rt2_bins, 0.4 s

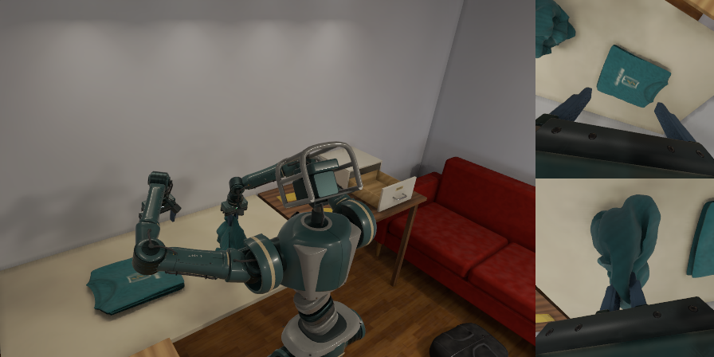R 517 35 996, 17 0 -98, 1 100 0, 15. L 467 382 1138, 21 3 -98, -18 98 -1, 110. Base. Camera -682 723 1944, 72 -52 -46, -57 -82 5

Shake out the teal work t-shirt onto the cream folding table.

0 128 128 158 128 128 128 236 128 128 158 128 128 128 0 128 128 128
